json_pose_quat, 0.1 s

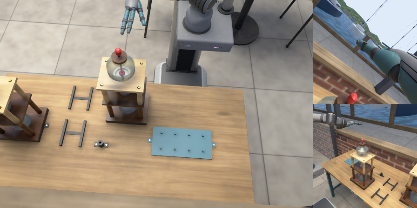R 419 -279 564, 47 -3 -88, 86 -17 47, 31, tips 60 73 72, 21 112 91, 4 122 94. Base. Camera 1024 -179 1206, -45 0 -90, -6 100 3
{"arm": {"position": [0.419, -0.279, 0.564], "rotation": [0.168, 0.745, 0.620, 0.178], "gripper": 0.031, "thumb": [0.060, 0.073, 0.072], "index": [0.021, 0.112, 0.091], "middle": [0.004, 0.122, 0.094]}, "base": [0.000, 0.000, 0.000]}

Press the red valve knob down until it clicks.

{"arm": {"gripper": 0.074, "thumb": [0.024, -0.003, 0.105], "index": [0.018, 0.089, 0.104], "middle": [0.004, 0.092, 0.105]}}
